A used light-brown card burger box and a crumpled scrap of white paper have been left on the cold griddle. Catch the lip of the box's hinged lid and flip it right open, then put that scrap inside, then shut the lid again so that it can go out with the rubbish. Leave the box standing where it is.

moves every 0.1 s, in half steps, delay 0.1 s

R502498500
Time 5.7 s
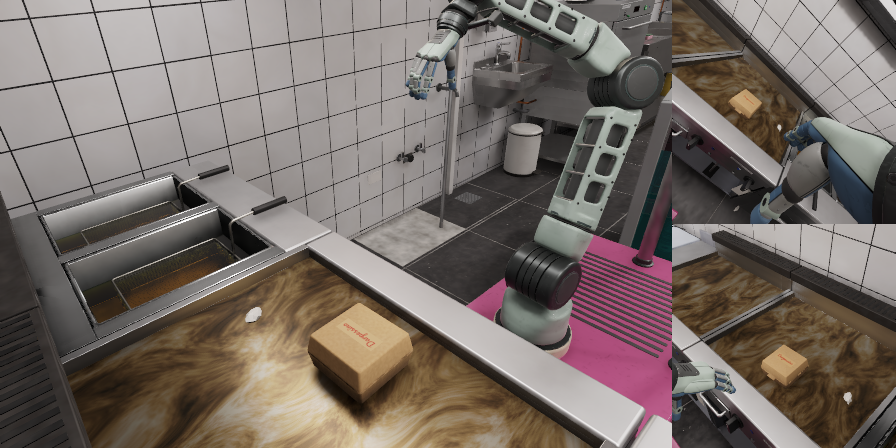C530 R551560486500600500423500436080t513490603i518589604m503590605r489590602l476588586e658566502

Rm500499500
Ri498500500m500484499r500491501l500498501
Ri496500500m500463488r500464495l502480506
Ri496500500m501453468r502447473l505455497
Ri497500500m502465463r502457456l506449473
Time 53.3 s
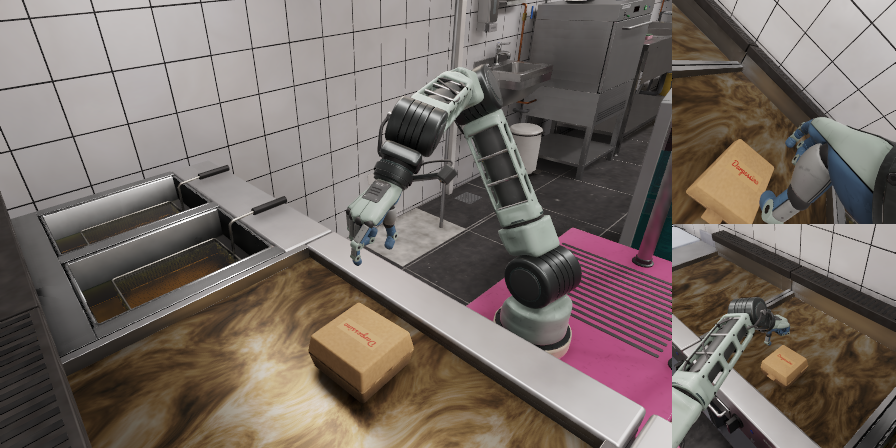C530 R511603398494600494429491430041t513503598i513577599m506536562r492533555l482533550e578570514

hold
hold
hold
hold
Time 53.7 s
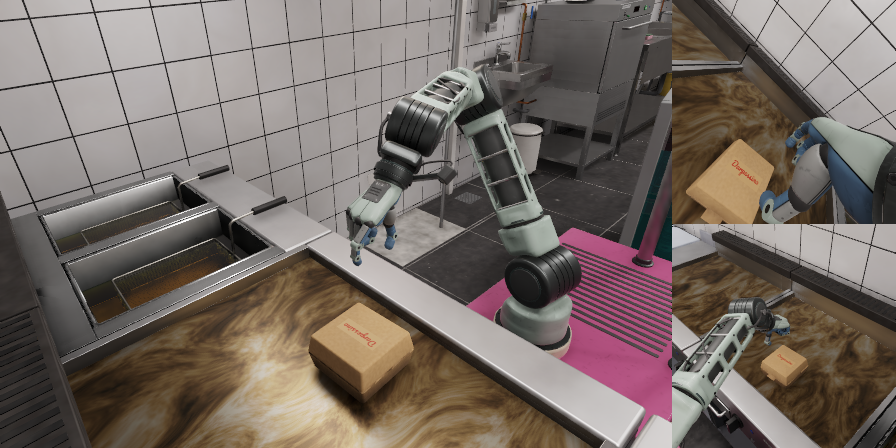C530 R511603398494600494429491430041t513503598i513577599m506536562r492533555l482533550e578570514

hold
hold
hold
hold
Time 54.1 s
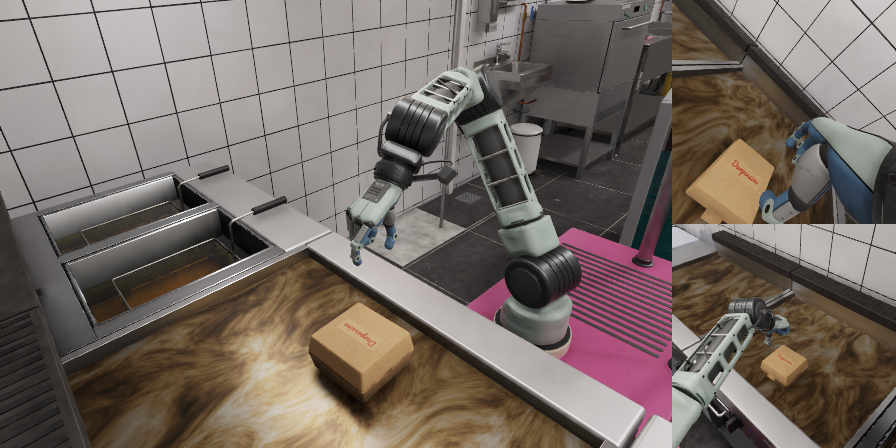C530 R511603398494600494429491430041t513503598i513577599m506536562r492533555l482533550e578570514

done
